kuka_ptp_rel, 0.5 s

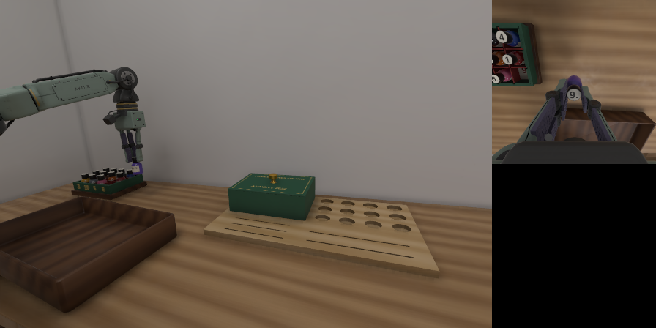R joints -60 105 80 73 -102 -103 -15, 773 220 157, 0 0 -100, -1 -100 0, 22. Torso joints 612. Base. Camera 184 -436 293, 90 38 -23, 38 -92 -6

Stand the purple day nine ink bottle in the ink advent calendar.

PTP_REL {A1 0.56, A2 -0.84, A3 2.29, A4 -18.54, A5 4.38, A6 -0.80, A7 18.81}
GRIP(13.5)
